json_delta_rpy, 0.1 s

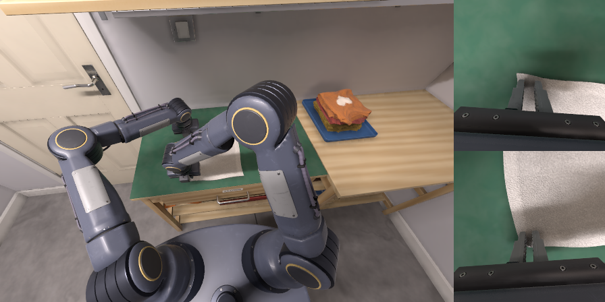R 387 109 817, 23 0 -97, 0 -100 0, 10. L 606 108 817, 28 0 -96, 0 -100 0, 16. Base. Head -7 54. Camera 45 -7 1451, 58 -7 -81, -12 -99 0

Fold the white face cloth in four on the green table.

{"right": {"position": {"x": 0.1, "y": -1.6, "z": 0.1}, "grip": 0.04}, "left": {"position": {"x": -0.2, "y": -1.8, "z": -0.1}, "rotation": {"roll": 0.0, "pitch": -0.1, "yaw": -0.4}, "grip": 0.08}}
